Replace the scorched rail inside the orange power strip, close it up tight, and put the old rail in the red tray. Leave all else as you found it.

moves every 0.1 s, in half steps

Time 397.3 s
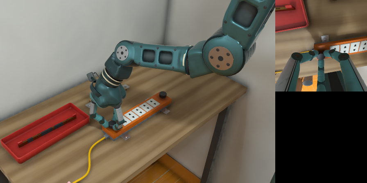C538 R487674433511599500599489500018t500483652i514508652m485509651e548589399

R500500502500592502500i483489489m517489489
R498498500500572502500i483489489m517489489
R498498500500540500500t500510495i488492493m512492493
R498498500500514500500i488492493m511492493
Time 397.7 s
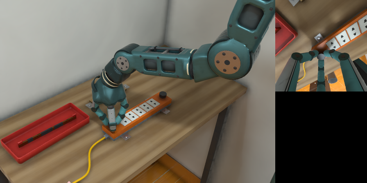C538 R487674433509599496591490460018t500483652i515509652m485509651e550589397

Rt500512495i486491492m513491493
Rt500513494i484489491m515489491
R498498500500496500500t500507496i491494495m509494495
R500500500500488500500t500501500i499499500m501499500
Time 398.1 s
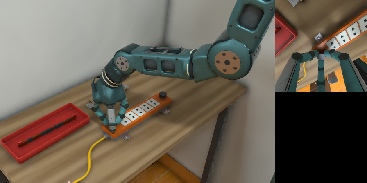C538 R487674433509600496592490461019t500483652i515509652m484509652e550589397

R500500500500470498500t500499500i501500500m499500500
R500500498500442498500t500498500i501501500m499501500
R500500498500420498500t500498499i502501499m499501499
R500500498498402500500t500497500i502501500m498501500
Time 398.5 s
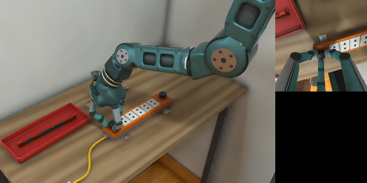C538 R487674433511599501599489502023t500480652i517510652m482510652e549589398

R500500498498388500500i502501500m498501500
R502500500498378500500i502501500
R500500500500376500500t500498500i502501500
R500500500500378500500i502501500m499501500
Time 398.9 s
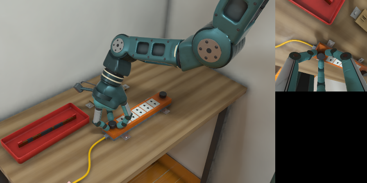C538 R487674433507599508564489576028t500478652i519511652m481511652e543588404

R500500500500378500500t500498500
R500500500498378500500
R502500500500378498500
R502498500500378498500
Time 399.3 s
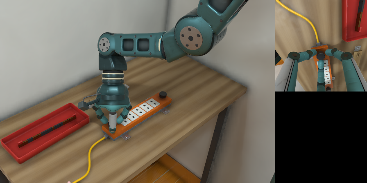C538 R488674433498599511485489598030t500476652i520512652m480512652e534584410

R500498500500378500500
R500498500500378500500
R500500500500378498500
R500500500500380498500
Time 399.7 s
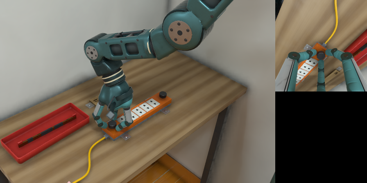C538 R487674433491599506416490553030t500476652i520512652m480512652e528581410

R500500500500380500500
R500500500500378500500
R500500500500378500500
R500500502500378500500
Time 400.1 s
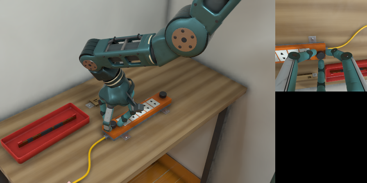C538 R487674433490599496405489471030t500476652i520512652m480512652e528583406

R500500502502378500500
R500500500502378500500
R500500498500378500500
R500500500500378500500
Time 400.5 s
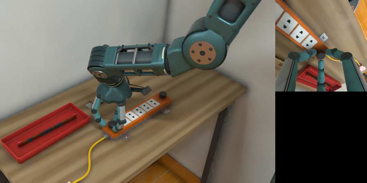C538 R487674433496599490460489409030t500476652i520512652m480512652e537586401

R500500500500378502500
R500500500500380502500
R500500500500382500500
R500500500502392500500
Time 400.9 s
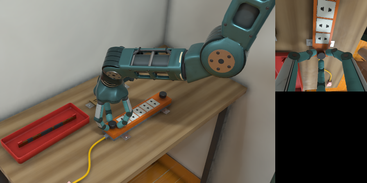C538 R487674433505599490541489410030t500476652i520512652m480512652e546589397

R500500500500404502500
R500500500500414502500
R500500502500440502500
R500500502500472502500
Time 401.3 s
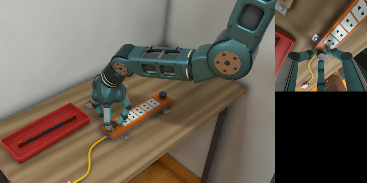C538 R487674433508599494580490441030t500476652i520512652m480512652e550589397

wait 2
R500500500
hold
Rt500503500i497498500m503498500
R500500500500502498500t500504500i496498500
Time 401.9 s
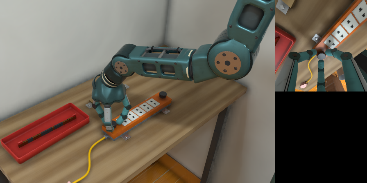C538 R487674433508599494581490442028t500477652i519511652m481511652e550589397

R500500500500506498500
R500500500500510500500t500504500i496498500m503498500
R502500500502524500500t500504500i501500500m503498500
R502500500500552500500m503498500
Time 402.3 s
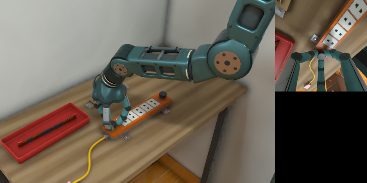C538 R487674433508599493572490432022t500481652i517510653m483510652e550589396

R502500500500578500500t500502499i495497498m504498498
R502500501500596500500t500507496i488493495m509495495
R502500500500612500500i490494496m508496496
R500500500500620500500t500509496i490494495m509495495
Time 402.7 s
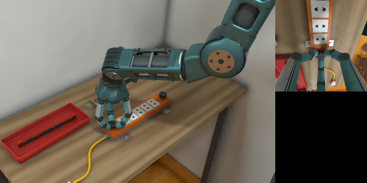C538 R488674433501599489511489401019t500481652i515509652m485509652e546589397

R500500500500622500500t500510495i489494494m511493494
R500500500500622500500t500511495i487492493m513492493
R500500500500622498500t500513494i485491492m514491492
R500500500500624498500t500514493i483490490m516490490
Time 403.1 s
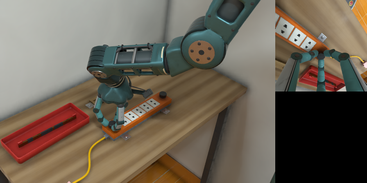C538 R487674433493599492433489427018t500482652i515509652m485509651e536586401

R500500500500624498500t500515493i482489490m517489490
R500498498500622500500m517489490
R500498498500622500500i483489490m516489490
R500500498498622500500m516489490
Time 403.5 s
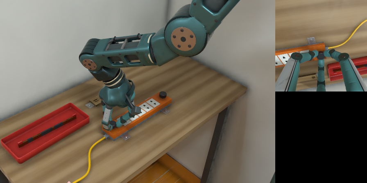C538 R487674433490599501401490503018t500482652i514508652m485509651e528582406

R500500500498622500500i483489490m516489490
R498498500500622500500i483489490m516489490
R498498499500620500500m516488490
R498500499500622500500i483489490m516488490
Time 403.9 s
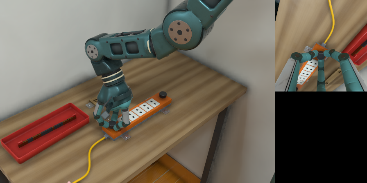C538 R487674433494599508437489577018t500482652i514508652m485509651e528581411

R498500500500622502500i483489490m516488490
R498500500500622502500i483489490m516488490
R498500500500622502500i483489490m516488490
R498500500498622500500i483489490m516488490
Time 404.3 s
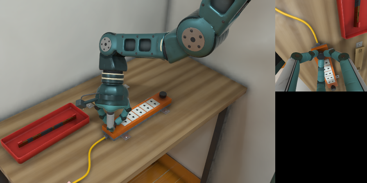C538 R487674433502599511517489598018t500482652i514508652m485509651e535584409

R498500500498622500500i483489490m516488490
R498500500500622500500i484489490m515487490
R499500502502622500500i484489490m515487490
R499500502502620501500i484488490m515487490
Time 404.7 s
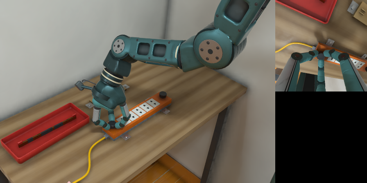C538 R487674433510599505585489551018t500482652i514508652m485509651e544588403

R499500502502618501500i484488490m515487490
R499500502500610502500i484488490m515487490
R499500502500598502500i484488489m515487489
R499500502500590500500i484488489m515486489
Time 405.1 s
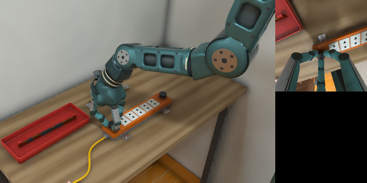C538 R487674433510599498597489480018t500482652i514508652m485509651e550589398

R498498500500564500500i484488490m515486490
R498498500500530502500i484488490m515486490
Ri484488490m515486490
Ri483488490m515486490
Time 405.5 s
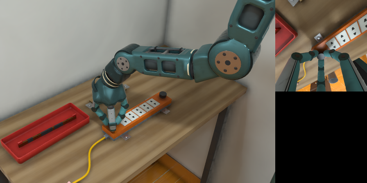C538 R487674433509600496591490460018t500483652i515508652m485509651e551590397

Rt500513494i485489491m514488491
R498500500500494498500t500506497i493495496m506494496
R498500500500486498500t500499500i500500499m499500500
R498498500500462498500i501500500
R500500500500434500500t500498500i501501500m499501500
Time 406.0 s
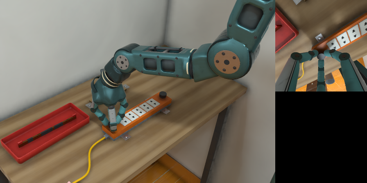C538 R487674433510599497595490471021t500481652i516509652m483510652e550589397

R501500498498412500500t500498500i501501500m499501500
R501500498498398500500t500497500i502501500m498501500
R500500498500386500500
R500502498500378500500i503502500
